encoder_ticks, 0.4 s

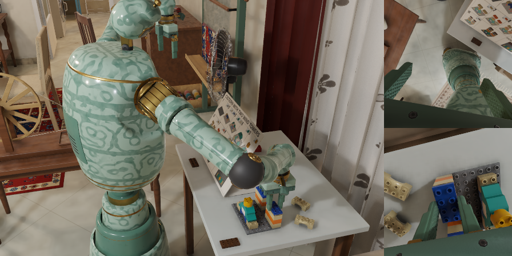R joints 45 70 -62 101 -136 85 113, 419 -413 81, -1 -1 -100, -96 30 0, 31. L joints 130 55 -85 124 -106 133 -154, 352 225 484, 1 2 -100, 1 -100 -2, 110. Torso joints 333. Base. Camera -320 -1088 932, 45 75 -49, 85 -52 -1
2555,2839,1341,3196,496,3011,3339,31,3531,2672,1085,3464,845,3566,295,110,333,0,0,2048

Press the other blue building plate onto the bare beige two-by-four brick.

2550,2841,1341,3198,496,3006,3342,0,3531,2671,1085,3463,845,3566,296,110,333,0,0,2048
